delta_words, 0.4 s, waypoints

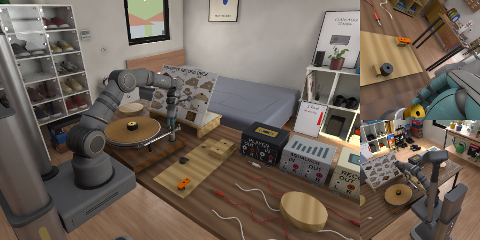R -47 510 947, -1 100 -1, -25 -1 -97, 17, tips 11 24 104, 17 52 105, 4 54 105. Base. Camera 1417, -1 44 90, 100 2 0

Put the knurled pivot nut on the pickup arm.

R left 4 tipnear 1 ccw 10 tipleft 1 close 13t500501500i500499500m500500500 B500500500
